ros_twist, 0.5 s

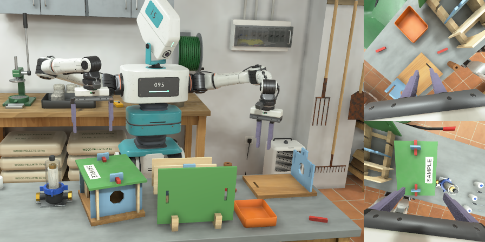R 419 -336 1111, 0 0 -100, 0 -100 0, 128. L 528 377 1029, 0 1 -100, -68 -73 -1, 36. Base. Camera 1951 -443 1592, -92 29 -28, 29 96 4

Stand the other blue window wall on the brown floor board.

right_twist: {linear: {x: 0.000, y: 0.000, z: 0.000}, angular: {x: 0.00, y: 0.00, z: 0.00}}
right_gripper: {position: 0.128}
left_twist: {linear: {x: 0.025, y: -0.239, z: 0.000}, angular: {x: 0.00, y: 0.01, z: -0.65}}
left_gripper: {position: 0.036}
cmd_vel: {linear: {x: 0.000, y: 0.000}, angular: {z: 0.000}}
